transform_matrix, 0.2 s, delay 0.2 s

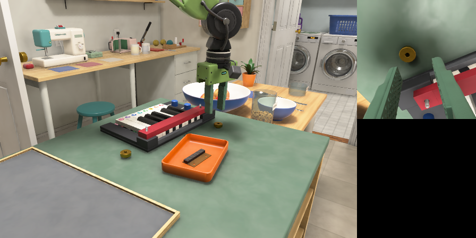R 965 171 894, 0 0 -100, -73 -68 0, 40. Camera 910 -559 1158, -6 93 -37, 100 7 1
matrix: 0.685 -0.729 0.000 0.965 -0.729 -0.685 0.004 0.171 -0.003 -0.003 -1.000 0.894; gripper: 0.040

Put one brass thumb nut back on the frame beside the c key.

matrix: 0.856 -0.517 -0.003 0.978 -0.517 -0.856 0.001 0.174 -0.004 0.000 -1.000 0.871
